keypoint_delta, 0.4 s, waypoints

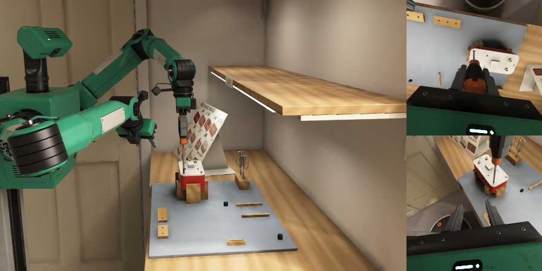R -184 325 1402, 20 64 74, 96 1 -27, 46. L -71 312 1520, 0 100 0, -7 0 100, 33. Base. Camera 577, 0 21 98, 100 1 0

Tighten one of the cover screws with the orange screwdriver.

R500500500 L499500499467500472532500531
